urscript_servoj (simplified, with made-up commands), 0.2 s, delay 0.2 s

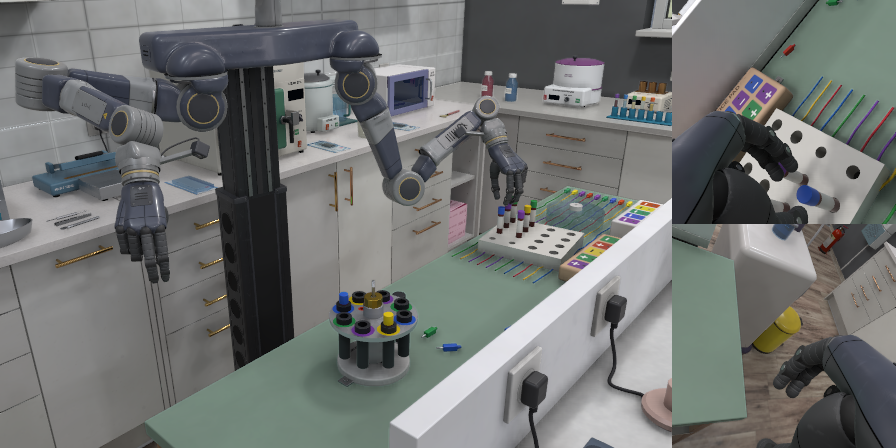R joints 106 101 -94 118 72 -52 46, 379 -439 246, 0 0 -100, 92 -39 0, 45, tips 15 17 124, 24 77 125, 7 77 126, -10 40 66, -21 39 60. L joints 52 27 20 96 30 -113 -67, 327 506 135, 0 0 -100, -98 18 0, 29, tips 15 -24 124, 24 -69 125, 6 -69 125, -10 -40 66, -22 -39 60. Torso joints 702. Base. Camera 1278 -729 677, -75 54 -38, 59 80 -2
right: servoj([1.8453, 1.7690, -1.6446, 2.0666, 1.2636, -0.9075, 0.7944])
right: rq_move(135)
right: set_thumb([0.015, 0.017, 0.124])
right: set_index([0.024, 0.077, 0.125])
right: set_middle([0.007, 0.077, 0.126])
right: set_ring([-0.010, 0.040, 0.066])
right: set_little([-0.021, 0.039, 0.060])
left: servoj([0.9089, 0.4796, 0.3529, 1.6793, 0.5215, -1.9640, -1.1700])
left: rq_move(177)
left: set_thumb([0.015, -0.024, 0.124])
left: set_index([0.024, -0.069, 0.125])
left: set_middle([0.006, -0.069, 0.125])
left: set_ring([-0.010, -0.040, 0.066])
left: set_little([-0.022, -0.039, 0.060])
set_torso([0.702])
set_base([0.000, 0.000, 0.0000])

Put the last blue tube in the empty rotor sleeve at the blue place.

right: rq_move(134)
left: servoj([0.9051, 0.4739, 0.3516, 1.6836, 0.5201, -1.9596, -1.1680])
left: rq_move(175)
left: set_index([0.024, -0.068, 0.125])
left: set_middle([0.006, -0.069, 0.126])
left: set_little([-0.021, -0.039, 0.060])
